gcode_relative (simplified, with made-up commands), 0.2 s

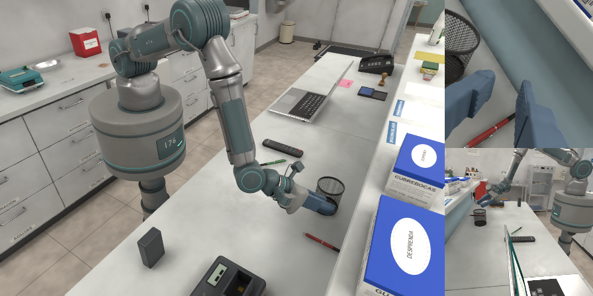R 760 -42 1019, 79 43 -44, 59 -72 35, 30. Camera 802 -647 1613, -43 68 -59, 84 54 0

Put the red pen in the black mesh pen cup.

G91 G1 X1.4 Y-10.5 Z-13.3 A5.5 B-0.9 C-6.1 S30.1
